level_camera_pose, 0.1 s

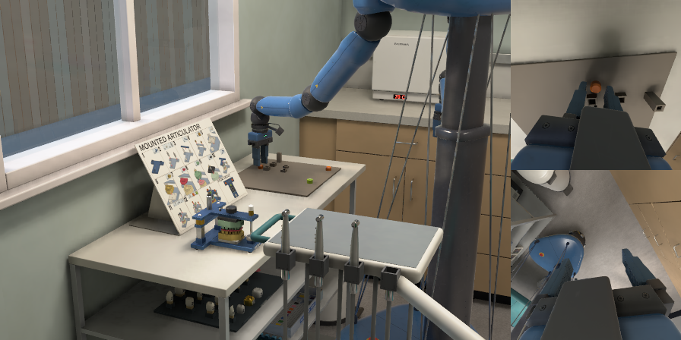R 772 650 2658, 0 100 0, 82 0 57, 94. L 14 726 2515, 1 100 0, 65 0 76, 35. Base. Camera 1563, 0 29 96, 100 1 0
R693663914500600500582500557094 L503682879501600500565500576035 B500500500

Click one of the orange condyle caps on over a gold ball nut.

L503684879500600500565500576035
